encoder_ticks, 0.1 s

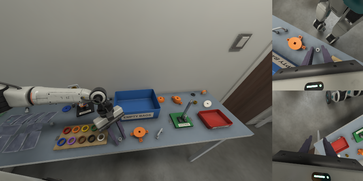R joints 123 78 -117 87 -84 96 -150, 421 -520 178, 0 0 -100, 38 93 0, 49. L joints 79 56 -98 117 -81 67 -67, 326 145 29, -23 -34 -91, -83 55 0, 35. Torso joints 345. Base. Head 13 40. Camera 153 19 524, 75 17 -64, 23 -97 0
3445,2938,717,3041,1094,3135,342,49,2950,2681,934,3384,1131,2812,1286,35,345,0,0,2048,2198,2504

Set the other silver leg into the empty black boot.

3445,2938,717,3041,1094,3135,342,49,2942,2680,931,3381,1122,2804,1287,35,345,0,0,2048,2198,2504
